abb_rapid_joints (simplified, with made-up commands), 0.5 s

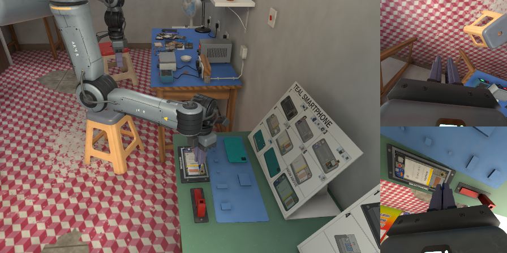R joints -1 2 72 88 -75 -88 -159, 208 -553 85, 0 0 -100, -31 -95 0, 7. L joints 74 18 -102 85 -72 -13 118, 455 70 191, -1 0 -100, 62 79 -1, 15. Torso joints 644. Base. Camera -405 -906 721, 68 44 -58, 56 -83 3
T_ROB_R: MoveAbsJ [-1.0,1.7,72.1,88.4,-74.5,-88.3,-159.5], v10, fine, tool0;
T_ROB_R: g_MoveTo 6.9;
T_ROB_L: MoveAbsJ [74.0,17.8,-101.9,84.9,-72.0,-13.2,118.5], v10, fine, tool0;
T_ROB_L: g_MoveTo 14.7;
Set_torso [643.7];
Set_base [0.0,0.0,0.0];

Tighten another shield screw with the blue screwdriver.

T_ROB_R: MoveAbsJ [-2.8,0.2,70.1,89.6,-66.3,-87.3,-150.2], v20, fine, tool0;
T_ROB_R: g_MoveTo 0.0;
T_ROB_L: MoveAbsJ [74.1,18.0,-101.9,85.1,-72.0,-13.3,118.5], v10, fine, tool0;
